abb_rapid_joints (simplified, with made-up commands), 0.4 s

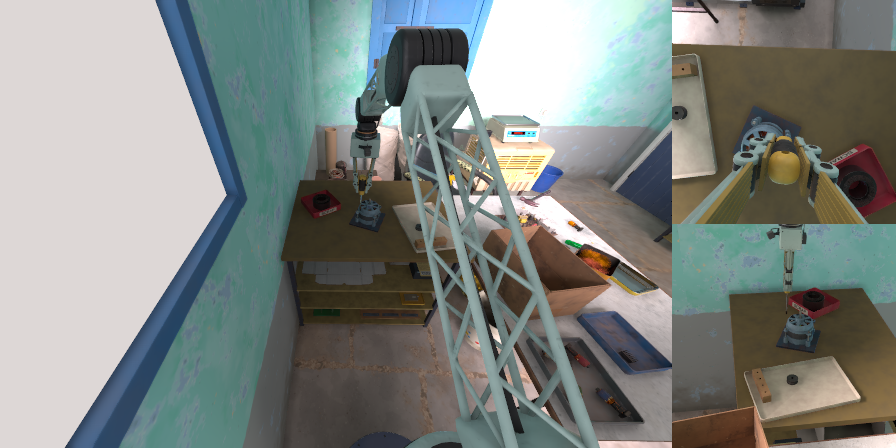R joints -6 55 64 0 62 12, 1012 101 241, -1 -1 -100, 10 99 -1, 29. Torso joints 199. Base. Camera 64 211 837, 75 1 -66, 1 -100 0
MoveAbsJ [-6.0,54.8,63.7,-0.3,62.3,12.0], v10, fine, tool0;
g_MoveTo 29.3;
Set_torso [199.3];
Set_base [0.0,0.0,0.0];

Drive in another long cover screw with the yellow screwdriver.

MoveAbsJ [-6.5,59.6,52.9,0.1,67.8,-25.7], v150, fine, tool0;
g_MoveTo 0.0;
Set_base [0.0,-0.1,0.0];
